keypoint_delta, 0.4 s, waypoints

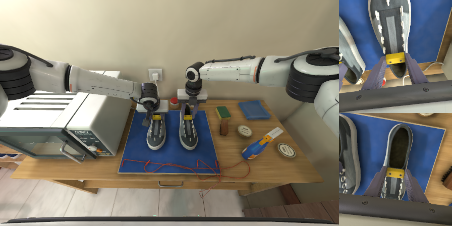R 101 494 413, 0 100 0, 100 0 -1, 45. L -69 493 408, 1 92 39, -100 0 1, 48. Base. Head 0 49. Camera 609, 0 75 66, 100 0 0

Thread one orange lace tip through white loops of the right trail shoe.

R500498500513500499485500501 L500498500476500499524498502 B500500500 E500500
